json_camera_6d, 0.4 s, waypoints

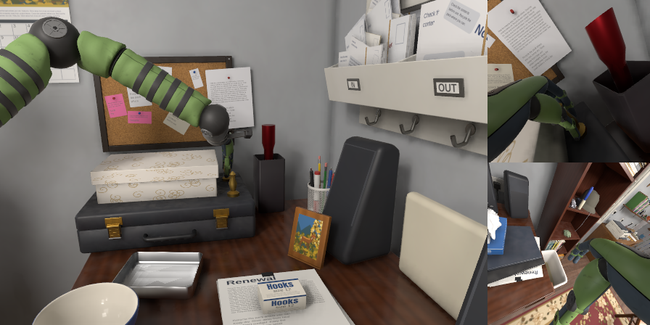R -269 92 60, 2 97 25, 81 13 -57, 118, tips 15 -28 141, 23 110 144, 6 110 144. L -52 17 1031, 3 81 58, 0 58 -81, 22, tips 14 -16 146, 23 -53 144, 6 -53 144. Camera 409, -2 -97 -25
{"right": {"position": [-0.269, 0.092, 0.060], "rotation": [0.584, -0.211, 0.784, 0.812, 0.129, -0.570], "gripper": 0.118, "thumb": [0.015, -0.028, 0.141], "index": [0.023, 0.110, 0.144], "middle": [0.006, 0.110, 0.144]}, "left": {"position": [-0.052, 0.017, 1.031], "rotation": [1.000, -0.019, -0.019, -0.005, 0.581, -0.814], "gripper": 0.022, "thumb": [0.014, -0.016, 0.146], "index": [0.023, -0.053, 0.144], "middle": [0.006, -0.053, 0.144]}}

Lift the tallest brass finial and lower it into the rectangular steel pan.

{"right": {"position": [-0.269, 0.092, 0.060], "rotation": [0.584, -0.212, 0.784, 0.812, 0.128, -0.570], "gripper": 0.118, "thumb": [0.015, -0.028, 0.141], "index": [0.023, 0.110, 0.144], "middle": [0.006, 0.110, 0.144]}, "left": {"position": [-0.051, 0.019, 1.031], "rotation": [1.000, -0.018, -0.019, -0.005, 0.578, -0.816], "gripper": 0.006, "thumb": [0.014, -0.030, 0.146], "index": [0.021, -0.045, 0.139], "middle": [0.005, -0.047, 0.139]}}
